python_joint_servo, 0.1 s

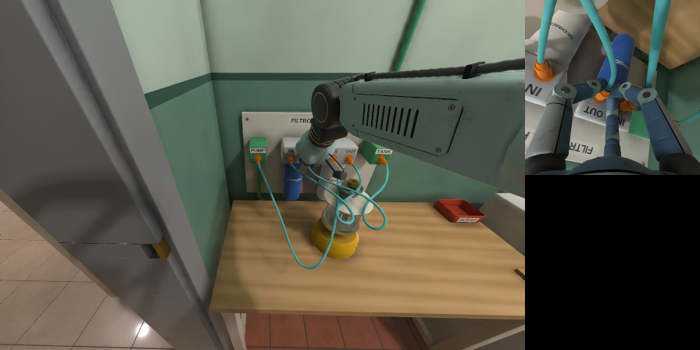R joints -15 -3 87 -13 50 -72, 566 99 248, 56 2 -83, -3 100 1, 7, tips 0 -16 146, 1 3 142, -14 7 146. Torso joints 21. Base. Camera 109 213 523, 82 3 -57, 4 -100 0
arm.servo_j([-0.267, -0.059, 1.523, -0.234, 0.869, -1.257])
arm.gripper.move(0.007)
arm.move_thumb(0.000, -0.016, 0.146)
arm.move_index(0.001, 0.003, 0.142)
arm.move_middle(-0.014, 0.007, 0.146)
torso.move(0.021)
base.move(0.000, 0.000, 0.000)

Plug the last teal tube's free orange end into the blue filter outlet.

arm.servo_j([-0.262, -0.039, 1.501, -0.230, 0.866, -1.265])
arm.gripper.move(0.000)
arm.move_thumb(0.000, -0.005, 0.140)
arm.move_index(-0.003, -0.006, 0.139)
arm.move_middle(-0.014, 0.007, 0.147)
